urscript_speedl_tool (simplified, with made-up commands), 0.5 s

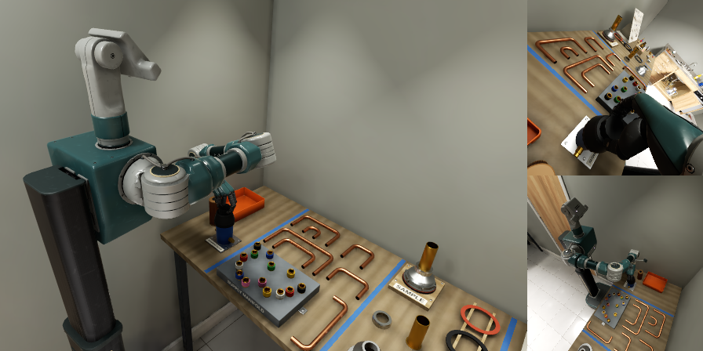R -115 708 1063, -1 100 -1, 82 0 -57, 37, tips 15 21 124, 24 73 126, 6 74 126, -10 41 57, -22 41 51. Base. Camera 1711, 2 47 88, 100 -5 0

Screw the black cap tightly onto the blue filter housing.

speedl(in_tool([0.002, -0.001, -0.002, 0.01, 0.01, 1.20]), a=5)
rq_move(200)
set_thumb([0.007, 0.021, -0.013])
set_index([-0.001, -0.010, -0.004])
set_middle([-0.001, -0.012, -0.005])
set_ring([-0.002, 0.006, -0.002])
set_little([-0.001, 0.002, -0.002])
set_base([0.000, 0.000, 0.000])
